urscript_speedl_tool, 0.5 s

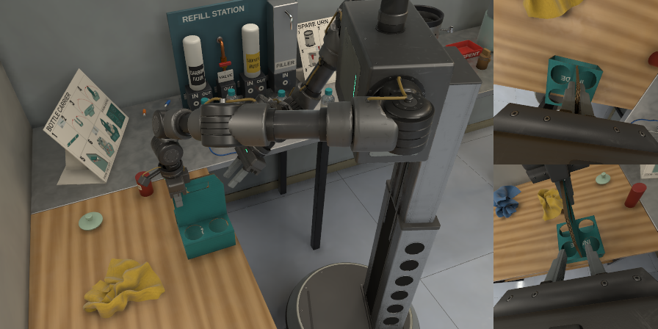R -97 926 982, -67 70 -24, -33 1 94, 36. L -256 960 927, 0 100 0, -33 0 94, 6. Base. Camera 1144, -3 66 75, 100 5 0

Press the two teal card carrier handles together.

speedl(in_tool([0.035, -0.002, 0.070, 0.01, 0.17, 0.00]), a=5) # right
rq_move(172) # right
speedl(in_tool([0.000, 0.000, 0.000, 0.00, 0.00, 0.00]), a=5) # left
rq_move(255) # left
set_base([0.000, 0.000, 0.000])
